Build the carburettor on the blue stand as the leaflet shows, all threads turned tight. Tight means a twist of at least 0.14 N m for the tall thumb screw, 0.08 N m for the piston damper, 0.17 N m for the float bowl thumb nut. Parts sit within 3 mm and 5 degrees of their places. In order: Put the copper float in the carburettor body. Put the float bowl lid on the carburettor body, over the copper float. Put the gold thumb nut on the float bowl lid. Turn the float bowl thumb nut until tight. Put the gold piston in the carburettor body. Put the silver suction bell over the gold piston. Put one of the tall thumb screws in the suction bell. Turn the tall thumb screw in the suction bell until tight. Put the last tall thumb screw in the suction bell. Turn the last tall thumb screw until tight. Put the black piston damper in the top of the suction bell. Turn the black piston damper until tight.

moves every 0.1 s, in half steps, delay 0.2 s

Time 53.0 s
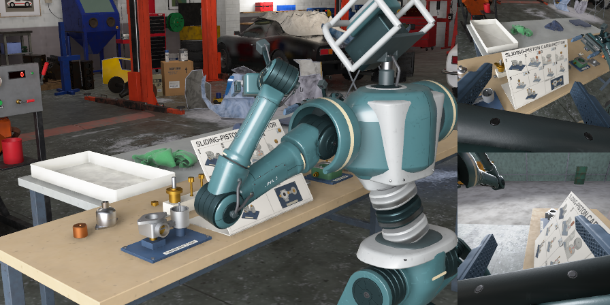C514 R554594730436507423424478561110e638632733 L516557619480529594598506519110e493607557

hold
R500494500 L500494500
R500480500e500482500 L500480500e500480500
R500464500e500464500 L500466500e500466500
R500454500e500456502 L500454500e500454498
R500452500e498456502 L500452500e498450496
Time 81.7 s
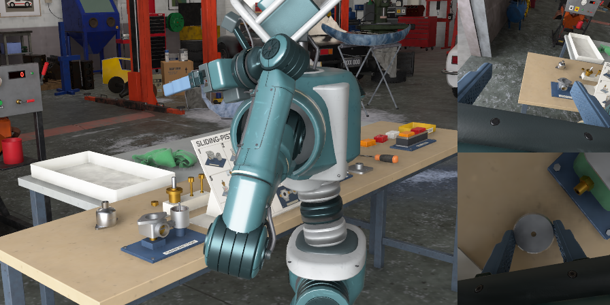C514 R563657785491595529595500530053e590570707 L483541524428529563567506574110e502591460

R490394496498494500500
R484396494500492500500e522472480
R478394490500490500500e518478484
R474396488498488500500
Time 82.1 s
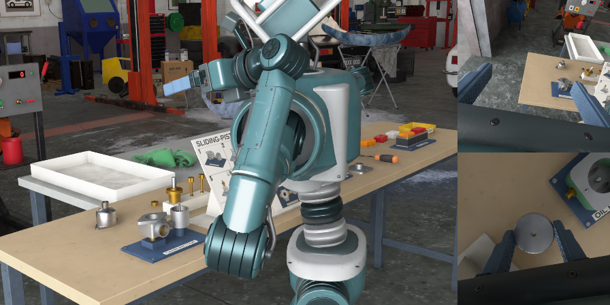C514 R561634784490595528594500535053e596562703 L483541524428529563567506574110e502591460

R468400486498488500500
R458406482498488500500
R448408476500490500500
R440418471500490500500e494486502
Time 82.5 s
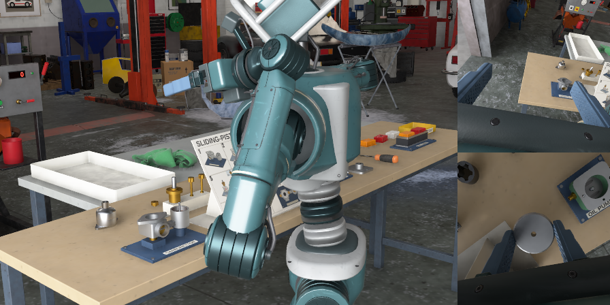C514 R554612781488596526590500543053e597556701 L483541524428529563567506574110e502591460

R432428467498488500500e488492508
R420442461498488500500e482492514
R412456457500490500500e478496518
R408470455500490500500
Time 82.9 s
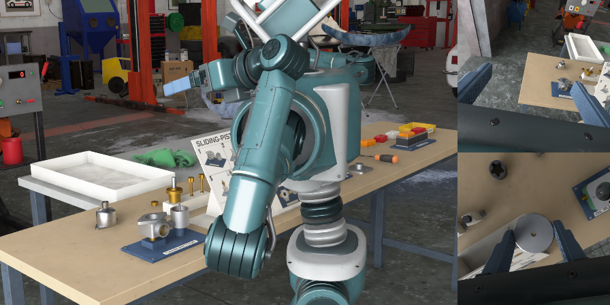C514 R539595773486596525586499550053e595553702 L483540524427529563567506574110e502591460

R406482453498488502500
R404490447498488502500
R407494445500488500500
R409494441500488500500
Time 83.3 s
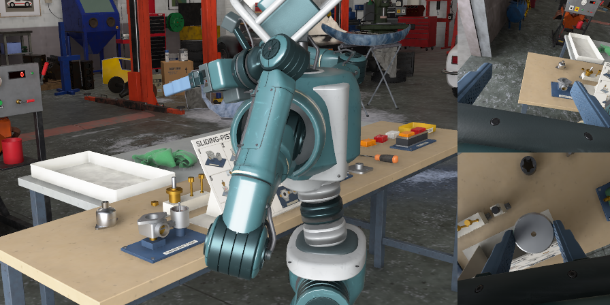C514 R519590762484596523582500557053e588553707 L483541524428529563567506574110e502591460

R413494437498490500500
R419494431498490500500
R423494425500488502500
R427494421500488502500
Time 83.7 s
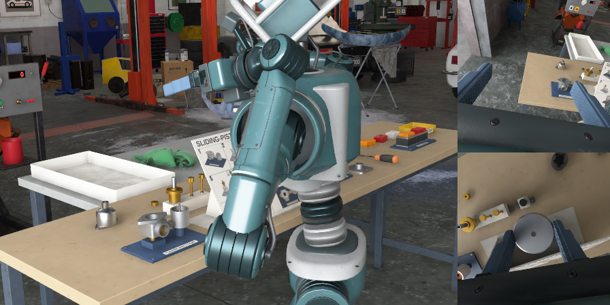C514 R500589748482596522577500564053e578555713 L483541524428529563567506574110e502591460

R431494417500488500500
R435494413500490500500
R441494409500490500500
R447494408500488500500
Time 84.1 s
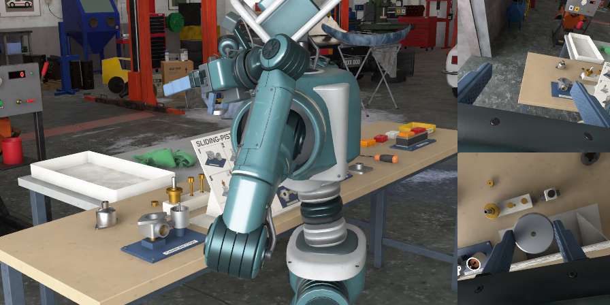C514 R485588729480596521571500570053e567560717 L483541524428529563567506574110e502591460

R453494404498488502500
R457494402498488502500
R461496402500490500500e420520505
R463502400500490500500e418518501
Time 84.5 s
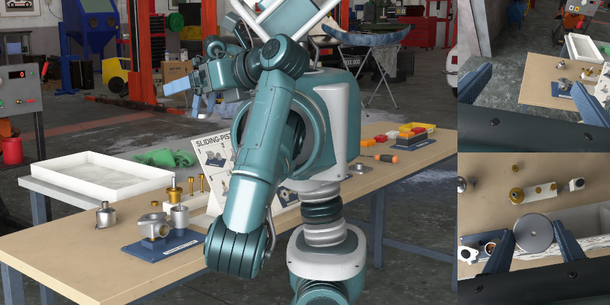C514 R474586708478596518565500576053e551566720 L483541524428529563567506574110e502591460

R465512398500488500500e422512497
R467526400500488500500e424506491
R469538406500488502500e436500489
R473558418500488502500e450508490
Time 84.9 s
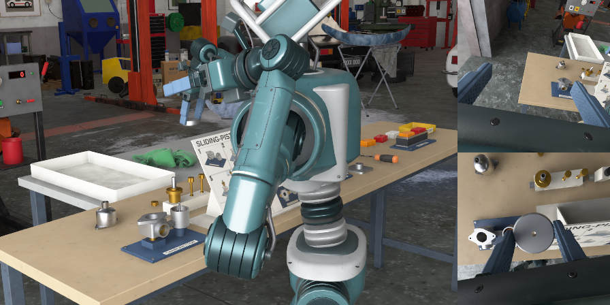C514 R467589686476596518558500581053e533569719 L483540524428529563567506574110e502591460

R475572428500488500500
R481584440498490500500
R484594454498490502500
R490598468500492502500
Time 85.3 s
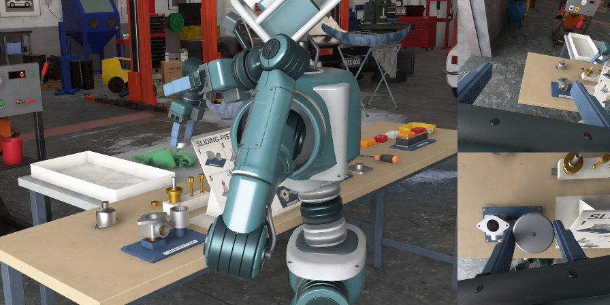C514 R462604669474595515551500586053e522573716 L482541524428529563567506574110e502591460

R494596476500492500500
R498588486
R498572492500498500500
R500554496
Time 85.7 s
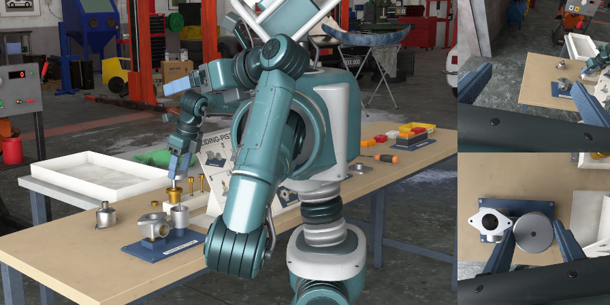C514 R460625664473595514547500588053e522582714 L483541524428529563567506574110e502591460

R500536500
R500520500
hold
hold
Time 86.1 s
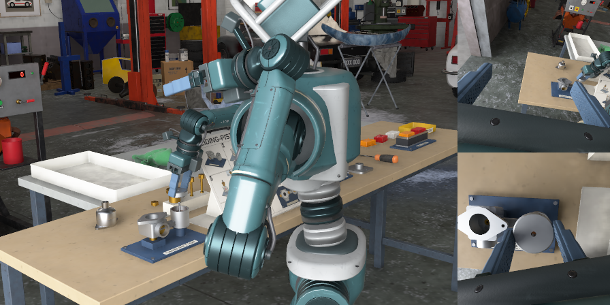C514 R460634663473595514546500589053e522585713 L483541524428529563567506574110e502591460

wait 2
R502502502502500502500
R504508502
R504514500
R500518500
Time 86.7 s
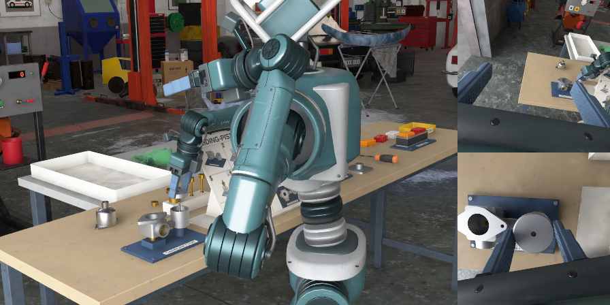C514 R460635663472595515546500589053e523586713 L483541524428529563567506574110e502591460

R500520500
R500522500
R500522500
R500522500
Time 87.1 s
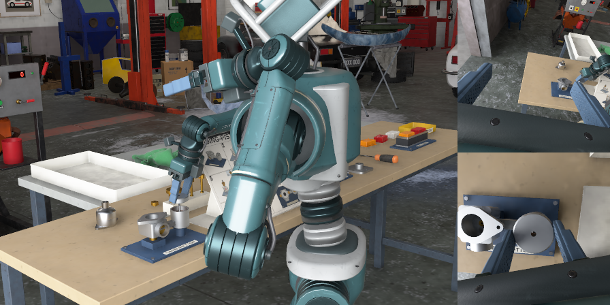C514 R460639663473595515546500589053e523587713 L483541524428529563567506574110e502591460

R500516500e498498500
R500512500
R500506500
R500504500
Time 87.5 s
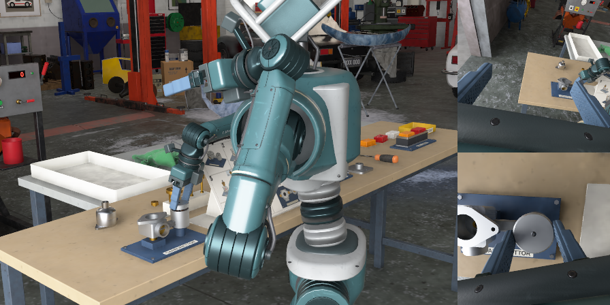C514 R460643663472595515546500589053e523588713 L483541524428529563567506574110e502591460

R500502500
hold
hold
hold
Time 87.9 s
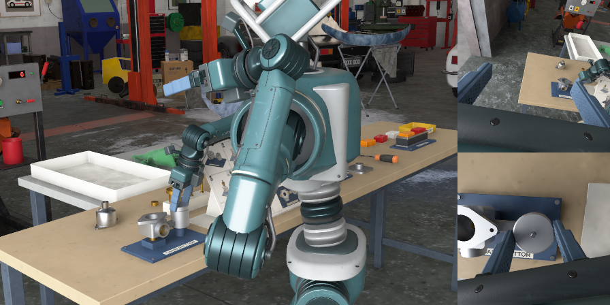C514 R460644663472595515546500589053e523588713 L483541524428529563567506574110e502591460

R500500500500500500511
hold
hold
hold
R500492500
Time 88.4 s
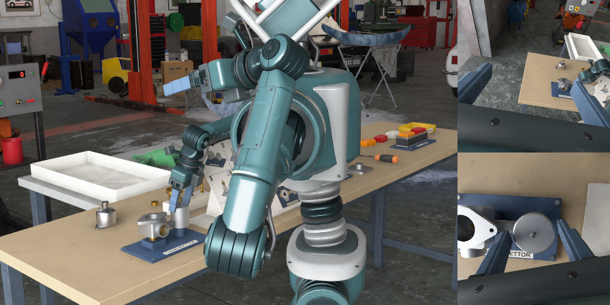C514 R460644663472595515546500589064e523588713 L483541524428529563567506574110e502591460

R500480500
R500460502500498500475
R498442504502494500500
R492422506500488502500
